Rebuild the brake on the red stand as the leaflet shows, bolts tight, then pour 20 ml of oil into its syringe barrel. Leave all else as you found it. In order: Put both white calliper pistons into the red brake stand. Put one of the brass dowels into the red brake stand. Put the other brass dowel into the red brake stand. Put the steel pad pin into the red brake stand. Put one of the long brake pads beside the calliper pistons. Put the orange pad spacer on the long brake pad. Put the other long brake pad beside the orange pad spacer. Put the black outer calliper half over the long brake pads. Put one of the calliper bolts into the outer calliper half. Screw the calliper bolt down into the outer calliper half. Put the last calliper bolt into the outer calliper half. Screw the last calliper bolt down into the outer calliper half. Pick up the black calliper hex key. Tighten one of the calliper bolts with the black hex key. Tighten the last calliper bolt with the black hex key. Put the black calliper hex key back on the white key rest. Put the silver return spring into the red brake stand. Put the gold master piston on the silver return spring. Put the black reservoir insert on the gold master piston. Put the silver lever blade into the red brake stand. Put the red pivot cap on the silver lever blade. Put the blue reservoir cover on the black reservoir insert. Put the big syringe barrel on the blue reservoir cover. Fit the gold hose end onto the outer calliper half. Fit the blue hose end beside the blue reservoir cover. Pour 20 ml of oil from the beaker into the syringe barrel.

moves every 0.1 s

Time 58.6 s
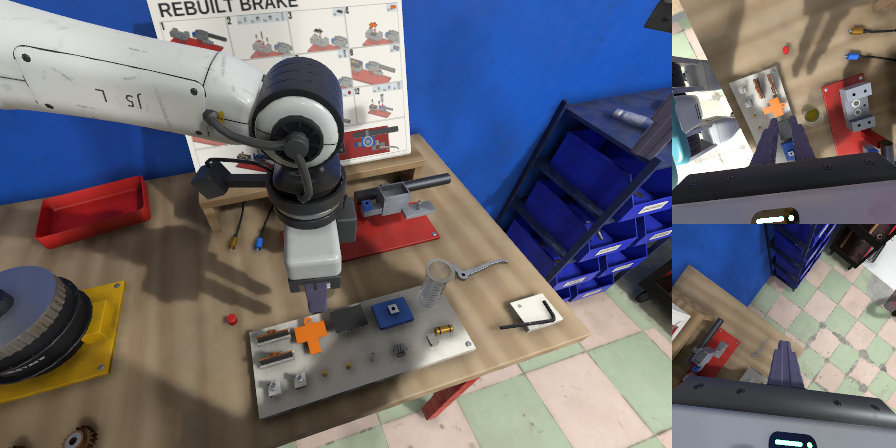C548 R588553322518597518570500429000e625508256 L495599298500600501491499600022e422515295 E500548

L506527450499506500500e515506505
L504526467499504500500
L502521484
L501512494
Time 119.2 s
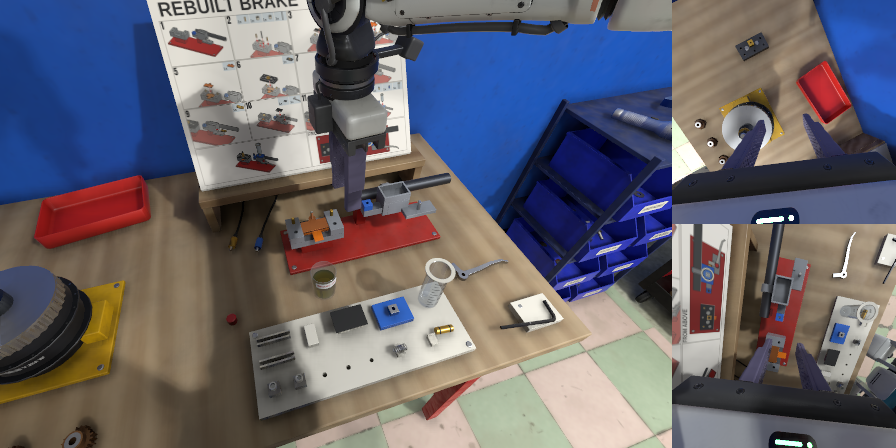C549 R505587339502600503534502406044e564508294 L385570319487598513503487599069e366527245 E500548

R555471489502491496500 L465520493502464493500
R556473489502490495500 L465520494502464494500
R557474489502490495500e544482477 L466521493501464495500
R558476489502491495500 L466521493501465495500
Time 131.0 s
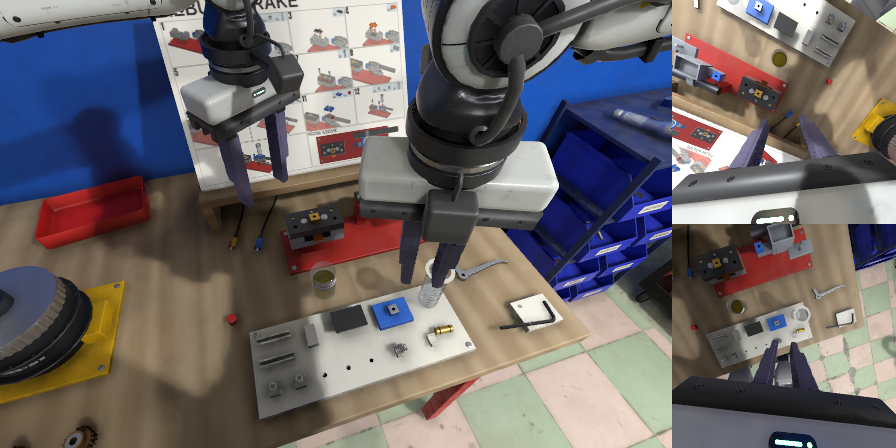C549 R522579295508599507599493485022e589495281 L473581337496600505431501427057e413515292 E500548

R447524478496482503500 L480489495500538504500
R448525478496483503500 L480489495499538504500
R449526479496483503500 L480489496499538504500
R450528480497483504500e453517514 L480489496499538505500
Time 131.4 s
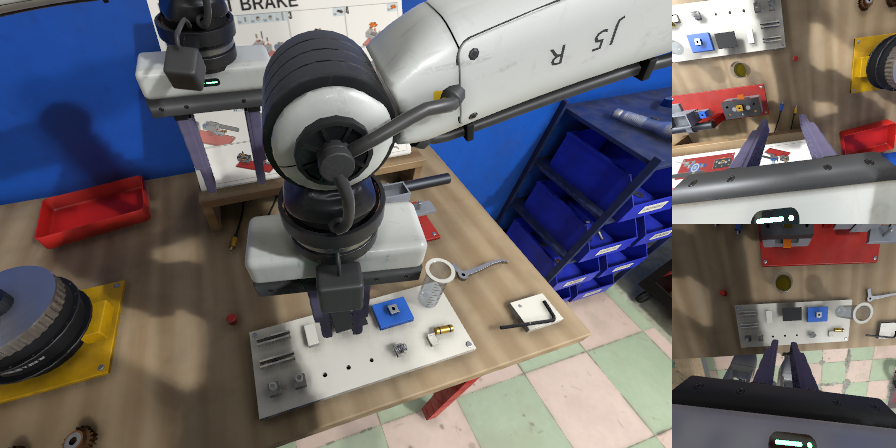C548 R500590285504600502599496512022e569500290 L464576335493600507403495477057e406514289 E500548

R453529481498486503500e454517510 L480489496499537505500
R457530482498491502500e457519507 L480489495498537505500
R469527488499495502500e467518504 L479490495498538505500
R483522494e481512502 L479490496498538506500
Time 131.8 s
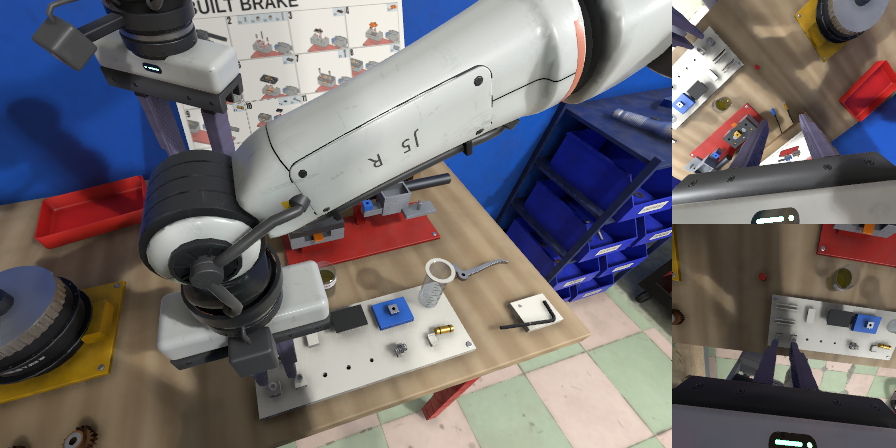C549 R482603278501600500596499527022e550508293 L455571333491599510406488533057e400514285 E500548

R493513498500499501500 L480489496498538506500
L480490496497538506500
L479490496497537506500
L479490495497537507500
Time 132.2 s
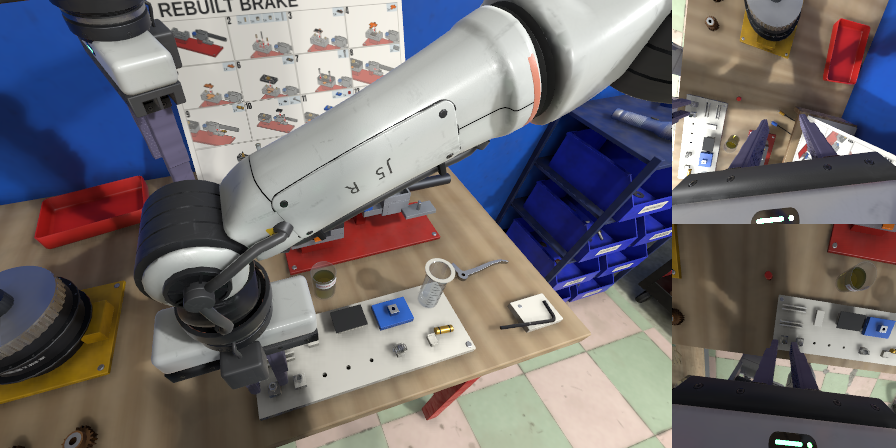C549 R480606277500600500596500528022e547510294 L446566332489599513441483579057e393514280 E500548

L479490495497537507500
R500500500 L479491496496537507500e489498489
L480491496496538507500e489497488
L480490495496538508500e489499488
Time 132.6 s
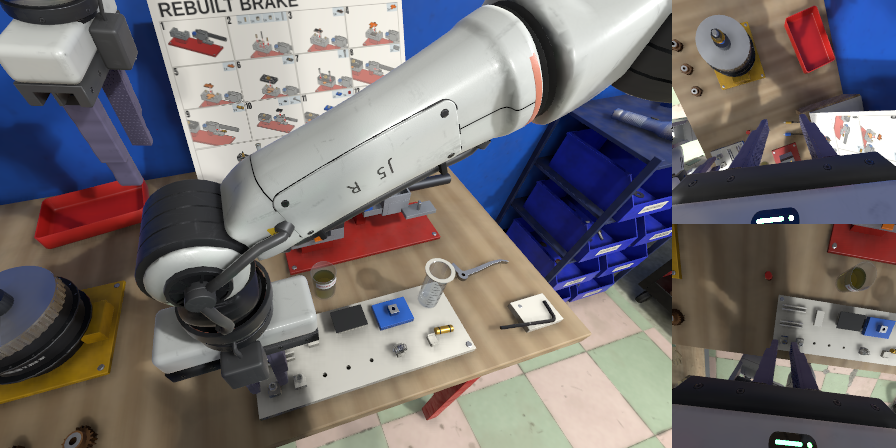C549 R480606277500600500596500528022e547510294 L437562330486598515495484599057e388514275 E500548

L478490495496537508500e489495486
L478490495495537508500e489494485
L475490495495536508500e488497484
L470488494495535508500
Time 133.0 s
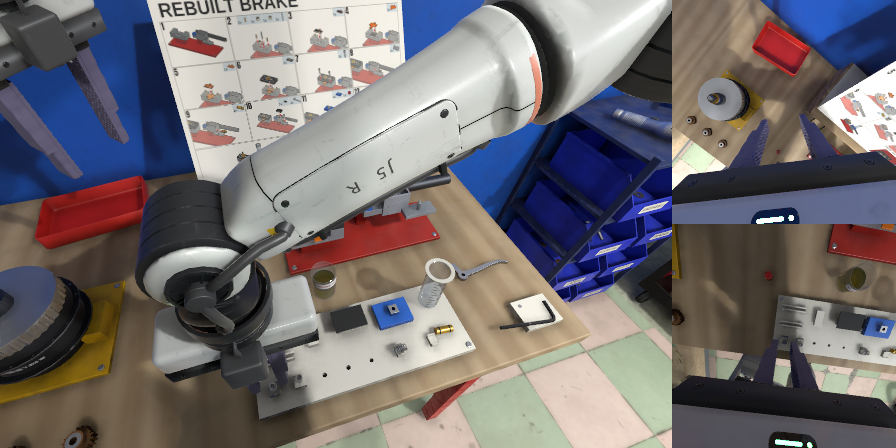C548 R480606277500600500596500528022e547510294 L427558327484597518549493587057e383512269 E500548

L470487493496526506500
L473489494498515504500e489497482
L483493497499507503500e494494487
L494497498
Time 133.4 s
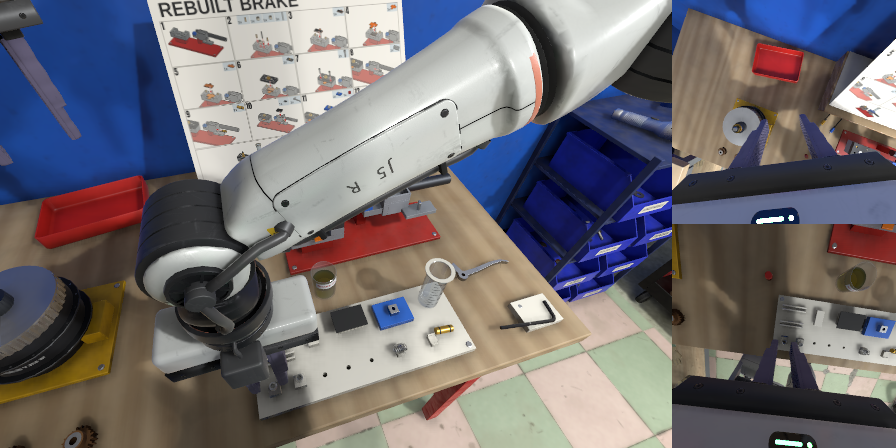C548 R480606277500600500596500528022e547510294 L416553325482597519571499570057e378512262 E500548

L499500500
L500500500500500500500
L500500500
hold
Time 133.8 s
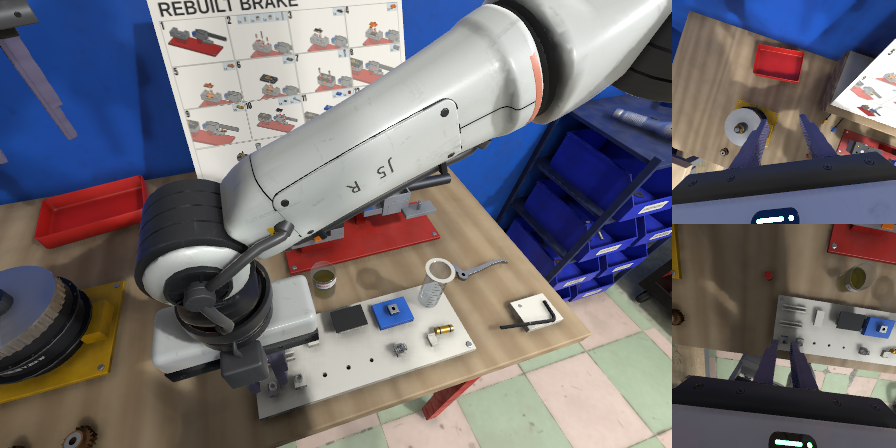C548 R480606277500600500596500528022e547510294 L415553325482597519572500570057e378512261 E500548

R500505500
R500510500
R500513499
R500514500
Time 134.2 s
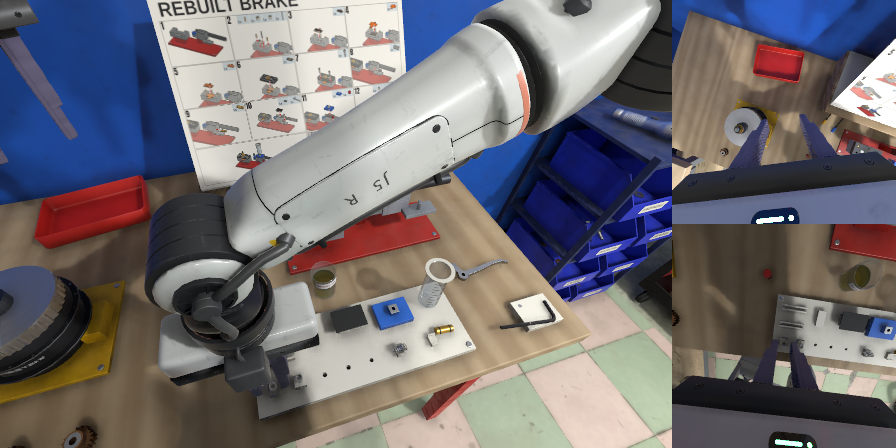C549 R480610277500600500596500528022e546512294 L415553325482597519572500570057e378512261 E500548

R500512500501500501500
R500510500
R500506500
hold
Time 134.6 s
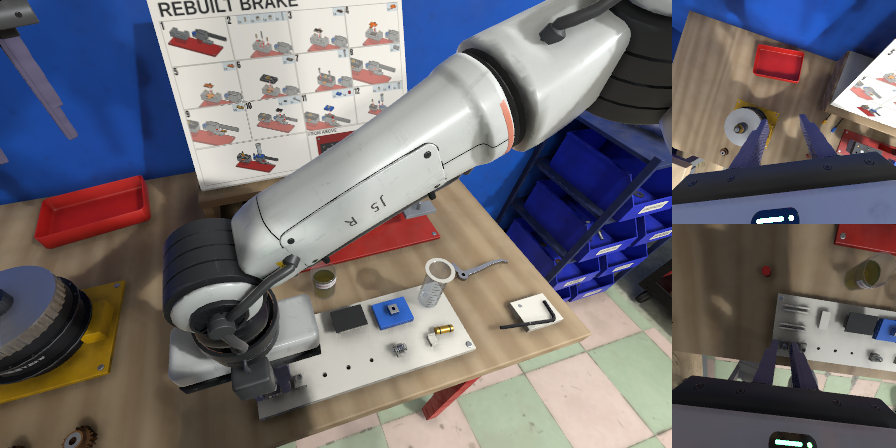C548 R480614277500600500596500528022e545514295 L415553325482597519571500570057e378512261 E500548

hold
R500500500500500500478
hold
hold
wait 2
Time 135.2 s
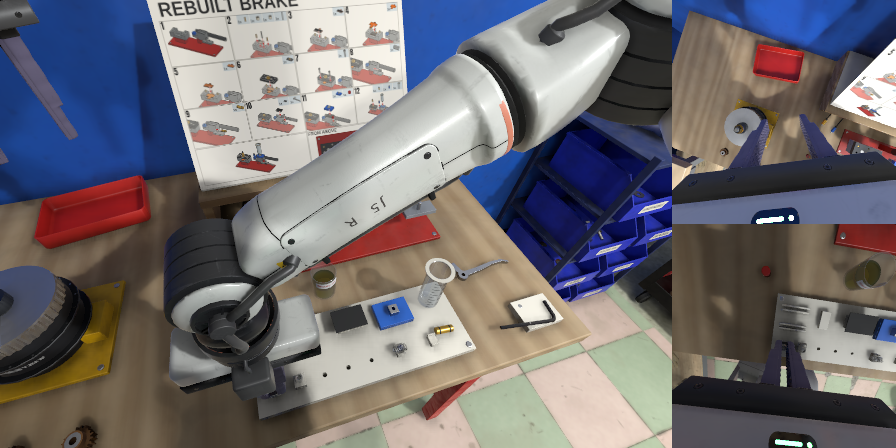C549 R480614277500600500596500528009e545514295 L415553325482597519571500570057e378512261 E500548

hold
R500499500
R500496500
R500491500
R500487500
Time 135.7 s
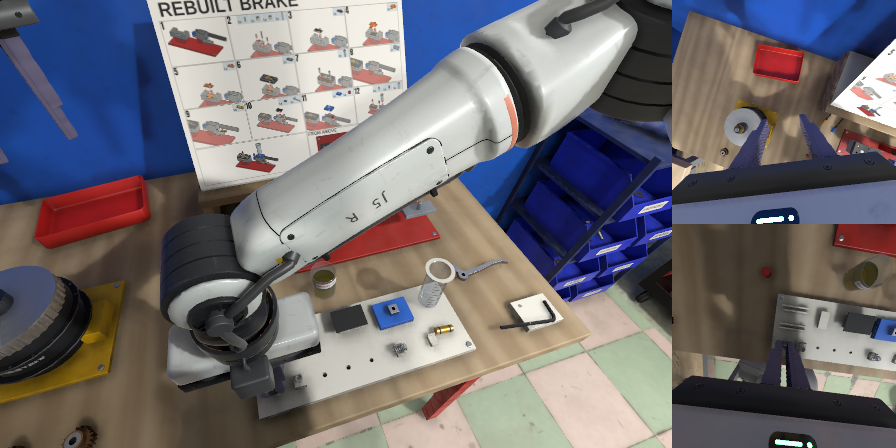C549 R480613277500600501596500528008e546513295 L415553325482597519571500570057e378512261 E500548

R500484500
R501477507
R501470516
R502467533e515489498
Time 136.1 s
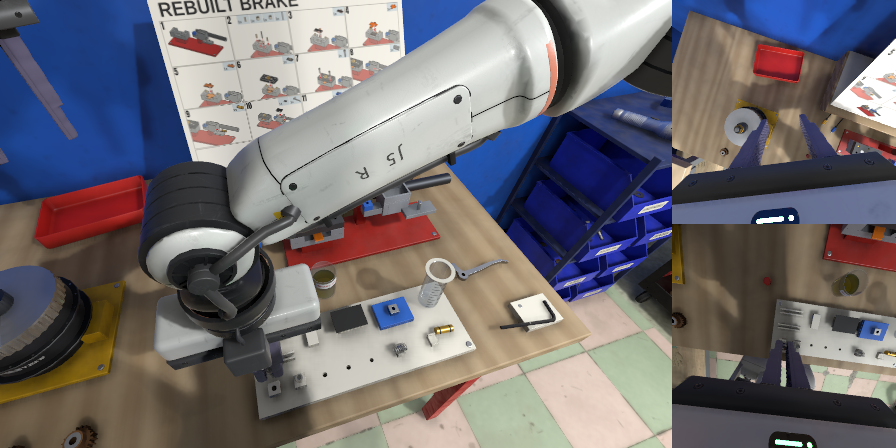C548 R480602281499600501596500528008e550509294 L415553325482597519571500570057e378512262 E500548

R503468548
R503472557
R503478561
R504483564
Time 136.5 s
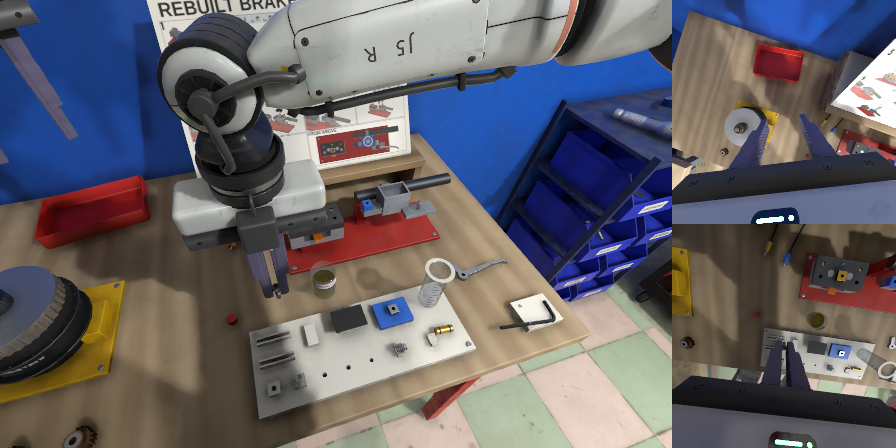C549 R482590304499600499596501528008e555509294 L415553325482597519571500570057e378512261 E500548

R504488565
R503497561e484511503
R502506555
R502513539
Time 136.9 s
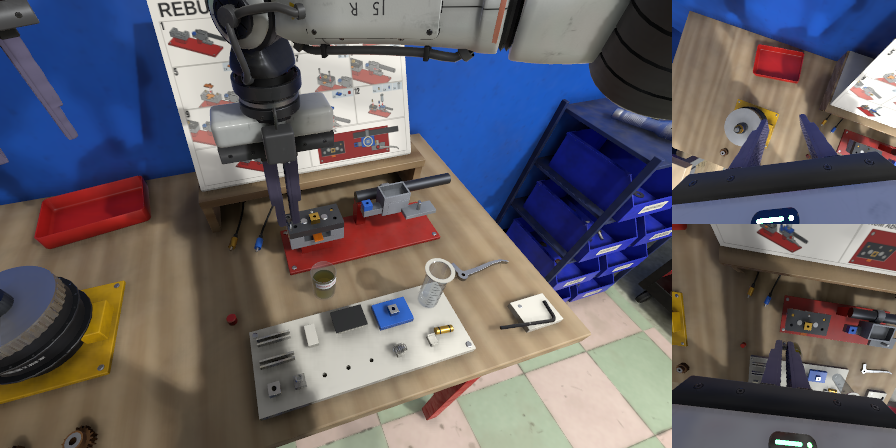C549 R484588330500600499596501528008e550515296 L415553325482597519571500570057e378512261 E500548

R501517522
R500513509
hold
R499501500
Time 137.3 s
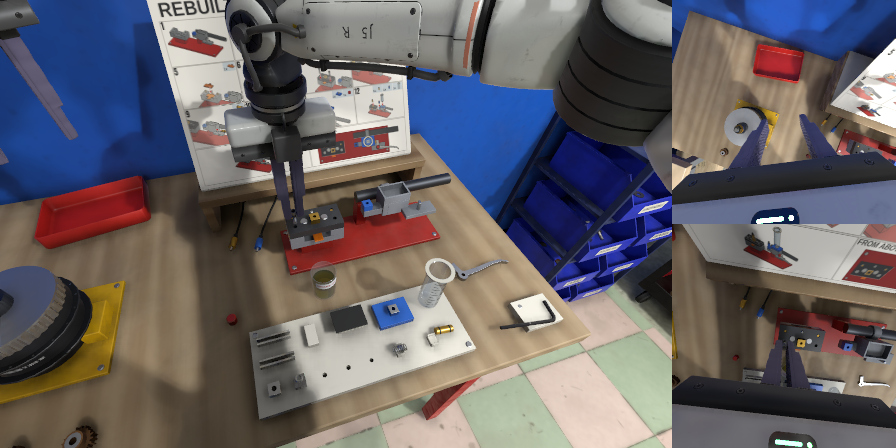C549 R484593336500600500596500528008e548519297 L415553325482597519571500570057e378512261 E500548

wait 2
R500500500
R500501500
R500502499499501499500
R500505499
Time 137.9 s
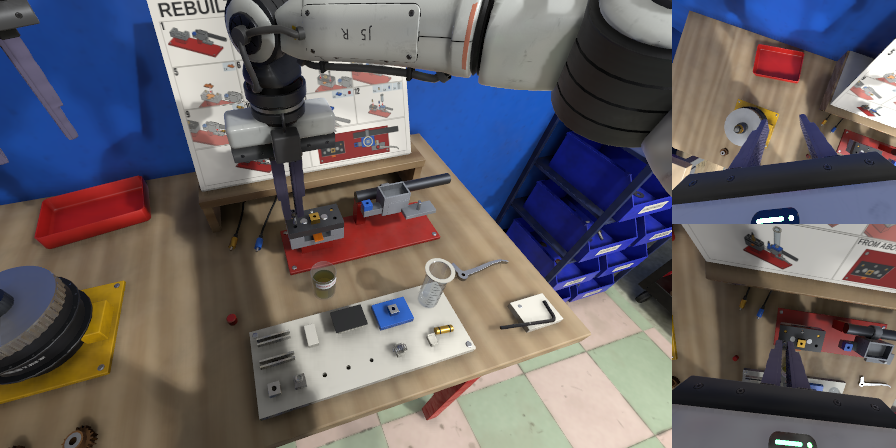C548 R484593336500600500596500528008e547519297 L415553325482597519571500570057e378512261 E500548

R500507500
R500507500
R500504500
hold
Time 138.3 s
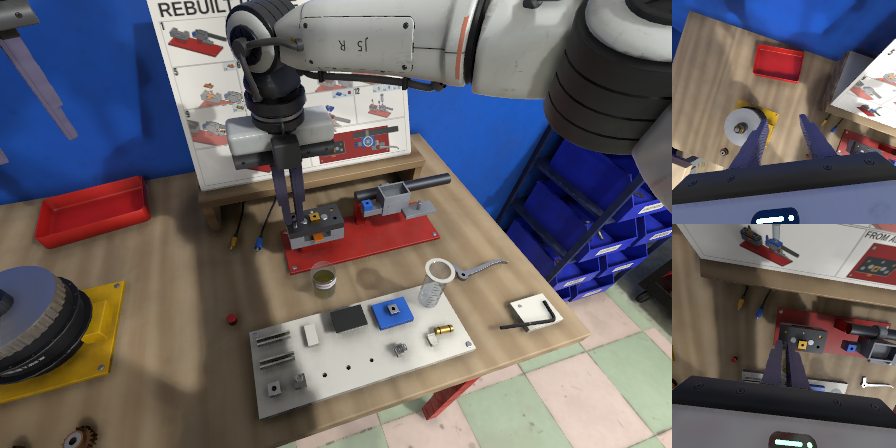C549 R484596336500600500596500527008e547520297 L415553325482597519571500570057e378512261 E500548

hold
R501503500
R501506500500499500500
R500508500
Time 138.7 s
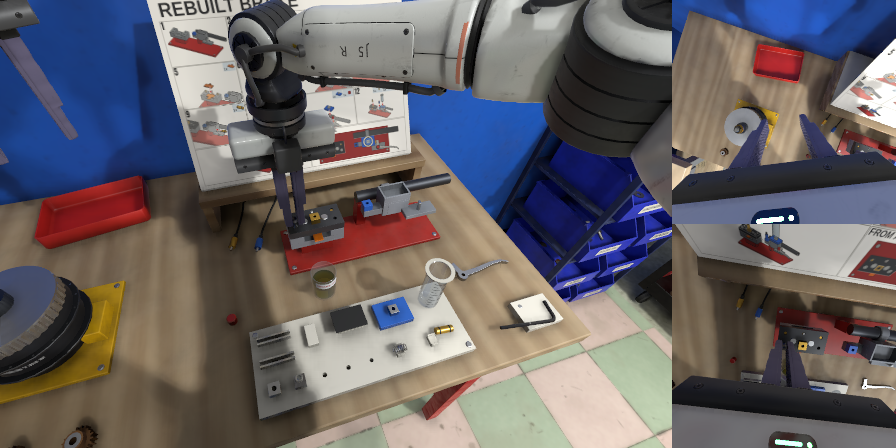C549 R484598336500600500596500528008e547521297 L415553325482597519571500570057e378512261 E500548

R500508500500500500500
R500507500500503500500
R501506500500509500500
R500504500500527500500
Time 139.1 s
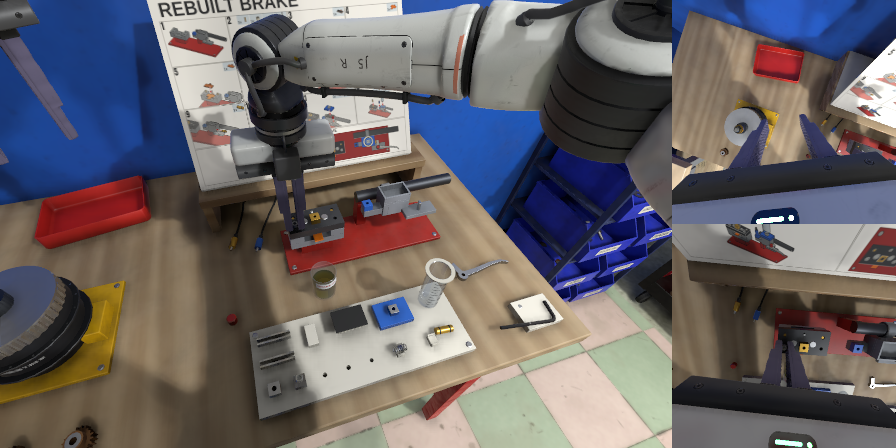C549 R484600336500600500599500517008e547522297 L415553325482597519571500570057e378512261 E500548

R501501500500544500500
R500501500500552500500
R500501500500554500500e497492498
R500501500500554500500
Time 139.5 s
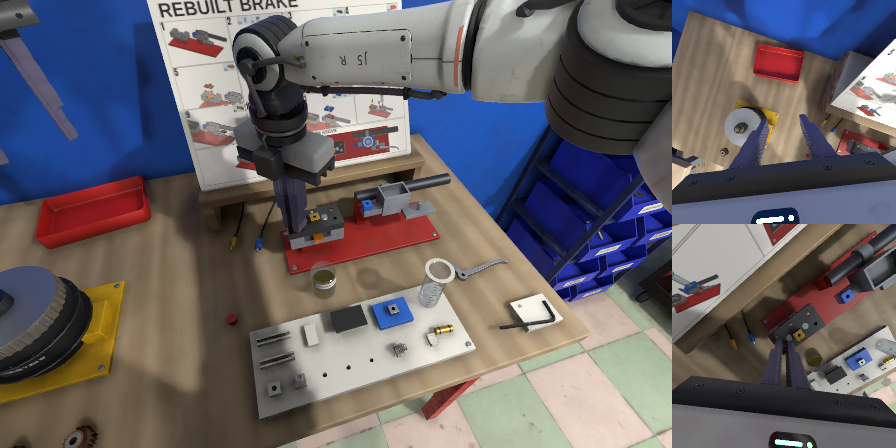C548 R484600336500600500582500443008e547520297 L415553325482597519572500570057e378512262 E500548

R500501500500554500500
R500501500500554500500
R500501500500554500500
R500501500500554500500e497491496
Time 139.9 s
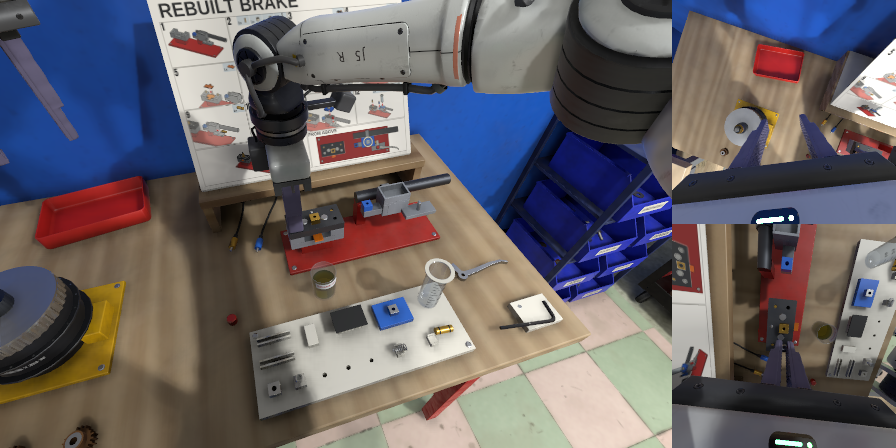C548 R484600336500600500514500401008e546518296 L415553325482597519571500570057e378512262 E500548

R500501500500554500500
R500501500500554500500
R500501500500554500500
R500501500500554500500
